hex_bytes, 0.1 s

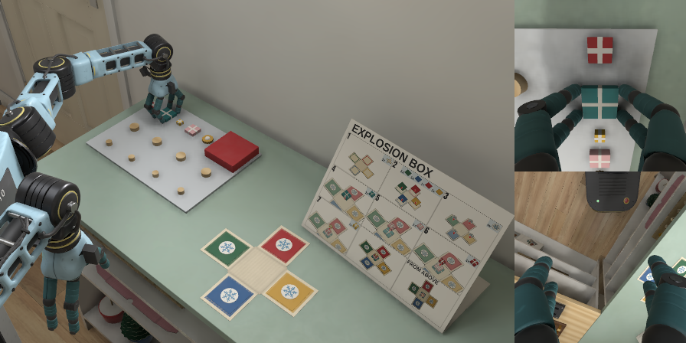R -298 827 591, 0 100 0, 19 0 98, 112, tips 19 -66 131, 19 66 131, -19 66 131, -19 -66 131. L -277 1098 1442, 0 100 0, 66 0 75, 43, tips 19 29 131, 19 -30 131, -19 -31 131, -19 30 131. Base. Camera 1121, 0 68 73, 100 0 0

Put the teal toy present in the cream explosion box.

800800800800800800000800800800800800800800800800800800800800800800800800800A368007F27FA8008137FA800800800800800800800800800
